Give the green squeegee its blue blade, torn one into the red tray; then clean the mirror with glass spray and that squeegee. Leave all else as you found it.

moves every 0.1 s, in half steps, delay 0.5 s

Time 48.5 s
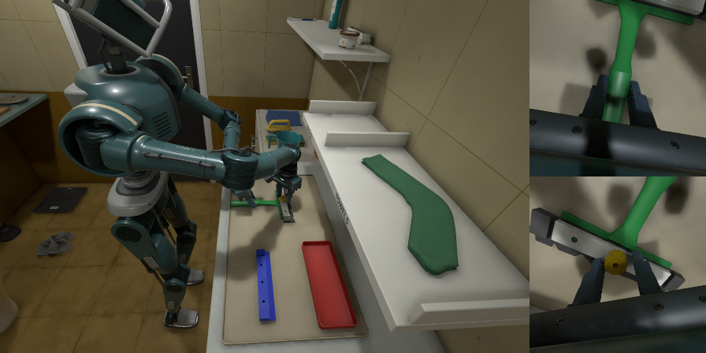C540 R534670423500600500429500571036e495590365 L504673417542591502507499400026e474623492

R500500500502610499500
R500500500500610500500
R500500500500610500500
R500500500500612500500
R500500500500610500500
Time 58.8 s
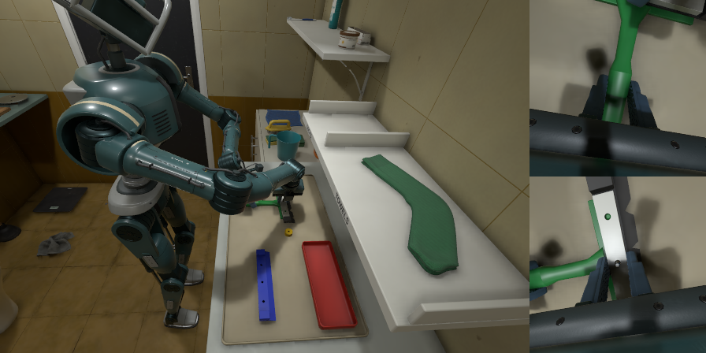C540 R534672423497595531600500510024e491595352 L504673418542591502507499400026e474622492

R499460498500500500500
R499462496
R492474478
R482484458
R470494432e477486432
R461498414e468484420
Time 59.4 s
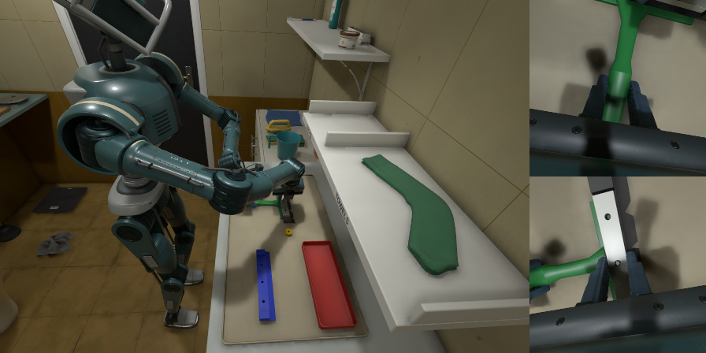C540 R534669422497595530600499510023e491593350 L504673417542591502507499400026e474622492

R458502405501498502500e457486414
R458508405
R470530430
R480552458
R491554482
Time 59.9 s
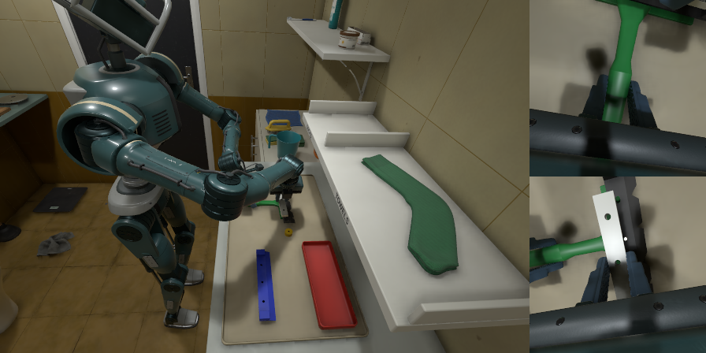C540 R530663414498595531600499510023e488589340 L504673418542591502507499400026e474622492

R498540494
R500520500
hold
hold
R500504500500500500515
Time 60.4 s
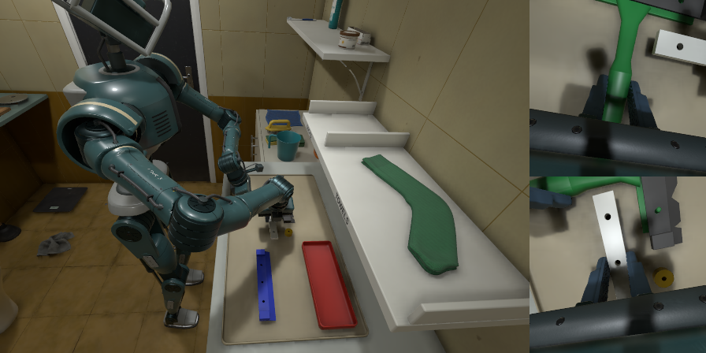C540 R521669394497595531599500511023e479589324 L504673417542591502507499400026e474623492

hold
hold
hold
hold
hold
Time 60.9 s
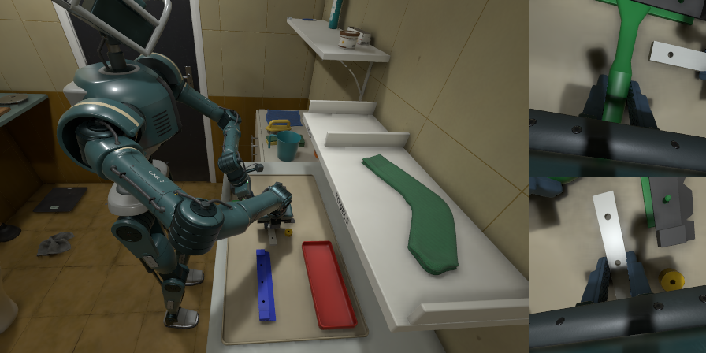C540 R521674393497595531599500511023e479591324 L504673417542591502507499400026e474623492

R500486496
R500466489
R503452486500506500496
R507450489500516500500
R509464495500524500500
R511482502502532499500
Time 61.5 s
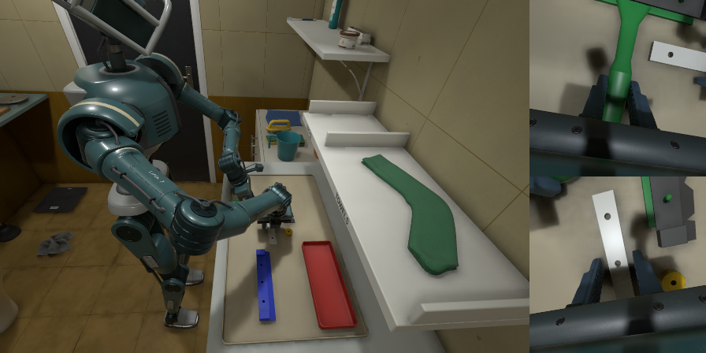C540 R521675393497595531599500511038e479592324 L504673418542591502507499400026e474623492

R512496508502536499500
R512500510499538498500
R511500511499538498500e507488506
R510500509502538499500e503492503
R510500509502538499500e504500505
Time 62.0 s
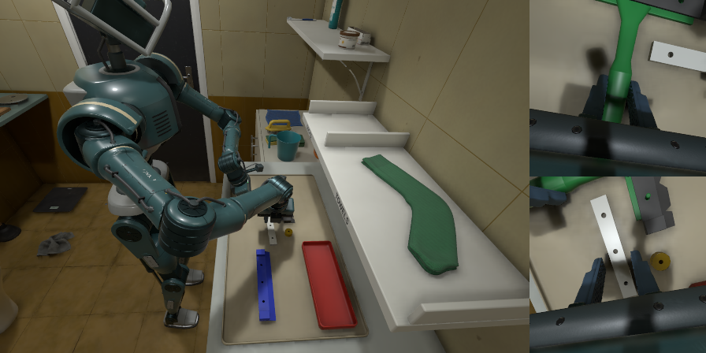C540 R522664390501595531600499498034e476587320 L504673418542591502507499400026e474623492

R509502507500538500500e504502505
R512500508500538500500e507496508
R512500508502538499500
R510500509502538499500
R509500507500538500500
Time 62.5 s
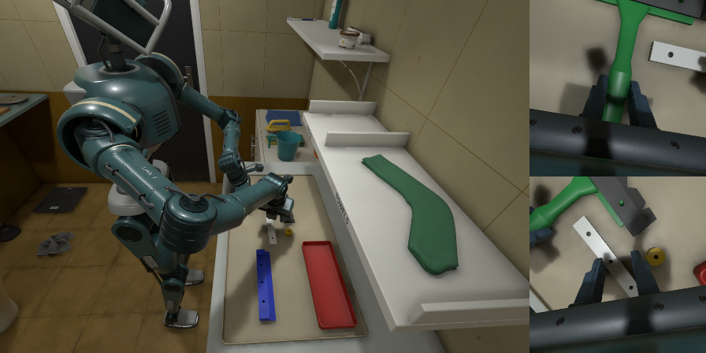C540 R525664393513595530593499463034e477585320 L504673418542591502507499400026e474622492

R511500507499538498500
R511500507501538497500
R509500507502538499500
R509500507500538500500
R509500507500538500500
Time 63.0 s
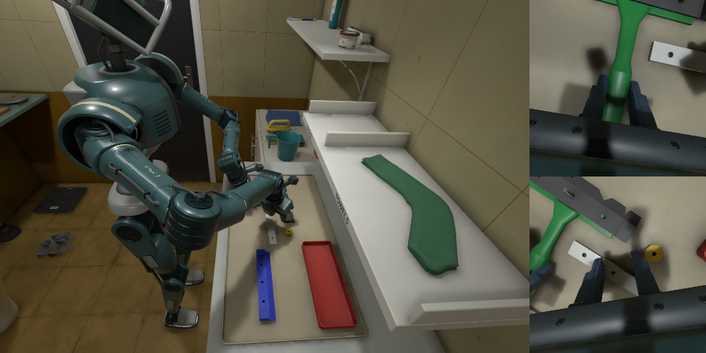C540 R528664395523594524575499433034e478585322 L504673417542591502507499400026e474622492

R509500507502538499500
R508500505502538499500
R508500505500538500500e515498524
R513508506499536498500e517502528
R517526506501528497500
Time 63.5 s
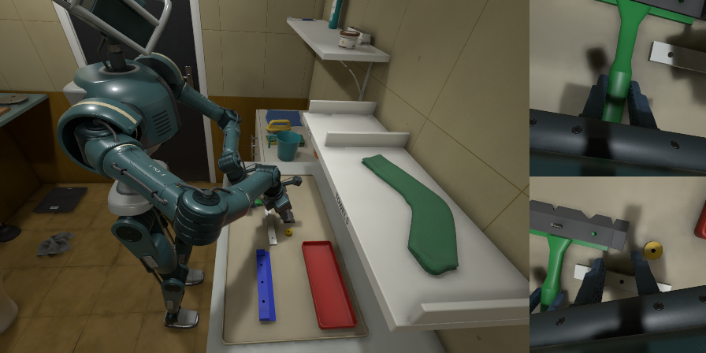C540 R531664397530594515547499412034e481587326 L504673417542591502507499400026e474622492

R517540506502518499500
R516538503500508500500
R511528502
R504514500
hold
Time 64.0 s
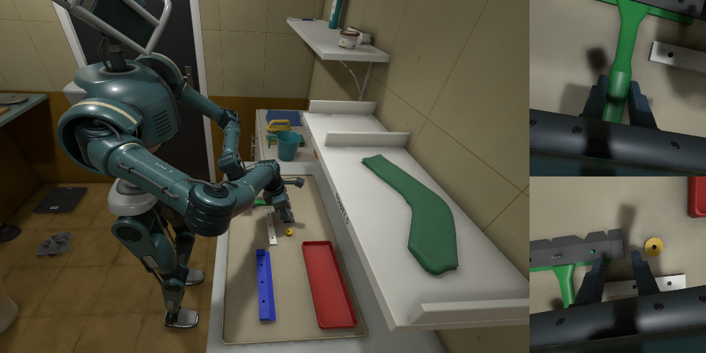C540 R534665399534594505515500401034e484588332 L504673418542591502507499400026e474623492

hold
hold
R500498500
R500498500500500500466
R500498500
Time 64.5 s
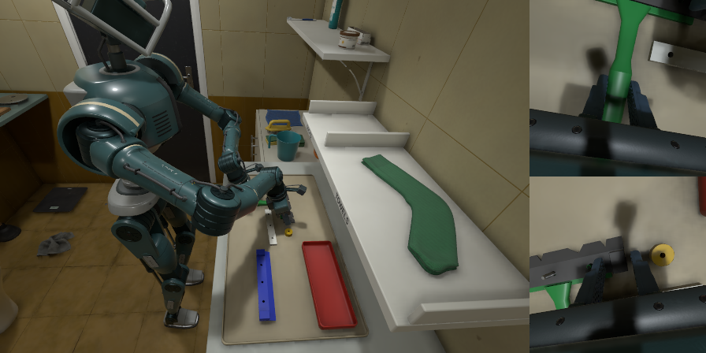C540 R537672399535594503509500400034e486593336 L504673418542591502507499400026e474623492

hold
hold
hold
hold
R500496500
R500484500
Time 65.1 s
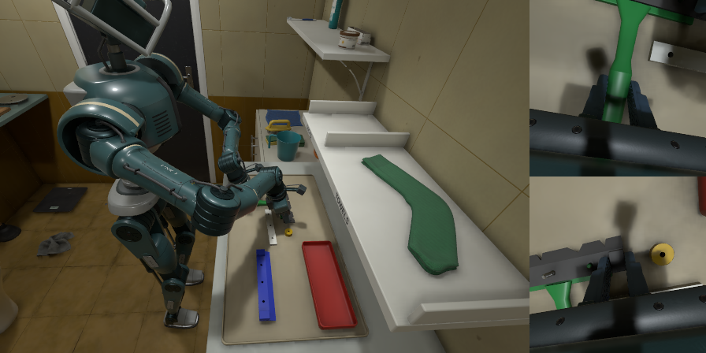C540 R536672399535594503509500400019e486593336 L504673418542591502507499400026e474623492

R500470500
R500462500
R501462497
R504466488
R506472476
R513482455
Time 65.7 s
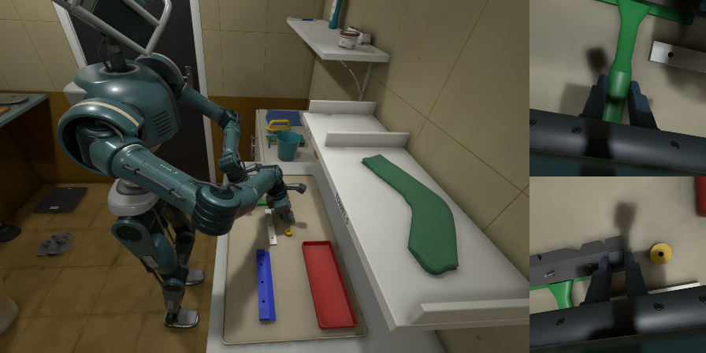C540 R536670399535594503509500400018e486592336 L504673418542591502507499400026e474623492

R522494432
R529498412500502500500e470488454
R529500401e468488454
R530500397500502500500e464494454
R531502394e466498459
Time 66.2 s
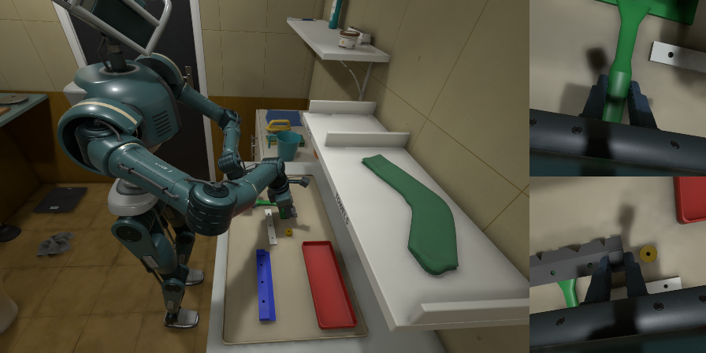C540 R537661396535594503510500400018e485588332 L504673418542591502507499400026e474623492

R532500396500502500500e468496465
R532500396e472498470
R532500396500504500500e476498477
R532500396
R532498398
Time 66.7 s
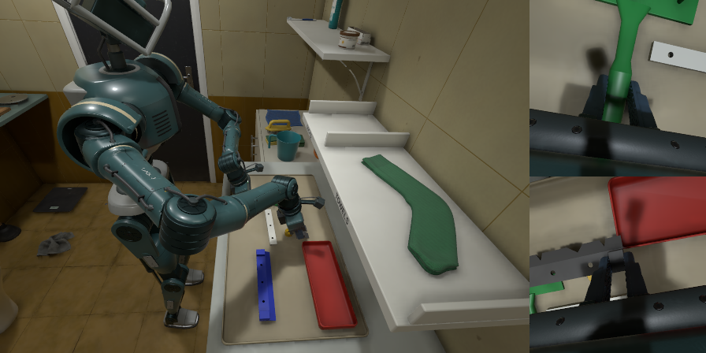C540 R544661371535594503508500400018e476585320 L504673418542591502507499400026e474622492

R531500394500502500500
R532500396
R530506403
R522530432
R512554463
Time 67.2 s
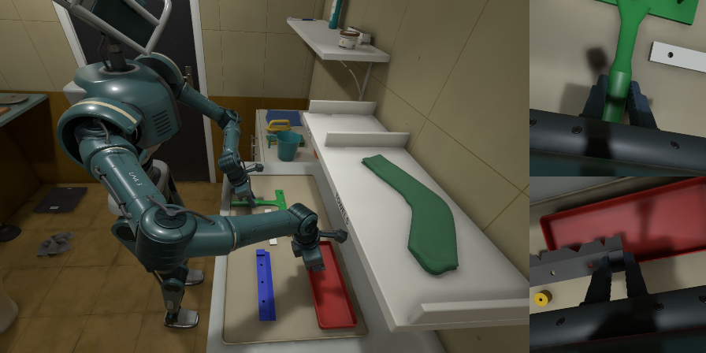C540 R553660343535594502506500400018e470585313 L504673417542591502507499400026e474622492

R504554488
R501538497
R500520500500502500500
hold
hold
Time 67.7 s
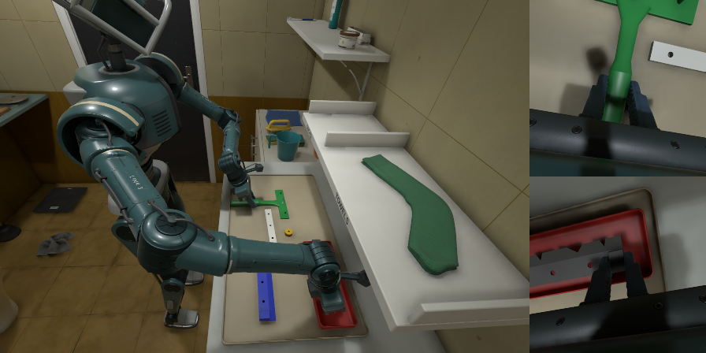C540 R559665320534594502505500400018e469588313 L504673417542591502507499400026e474622492

R499504503501500502510
hold
hold
hold
R499496498
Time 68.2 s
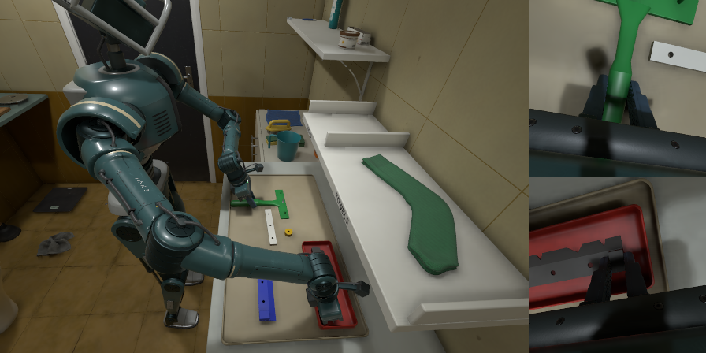C540 R560671319535594501505500400018e471593316 L504673418542591502507499400026e474622492

R493480498
R484462497500500500506
R467450497
R447448496
R424466492
